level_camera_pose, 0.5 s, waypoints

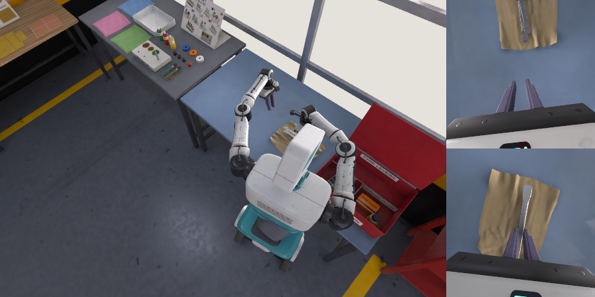R 359 1426 851, 0 100 0, 69 0 73, 14. L 200 1397 1070, 16 97 -17, -72 0 -69, 25. Base. Camera 1489, -7 87 48, 100 8 0
R590857463500600500569500573014 L550849518516597483428500431025 B500500500

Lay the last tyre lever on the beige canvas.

R589860463500600500571500570000
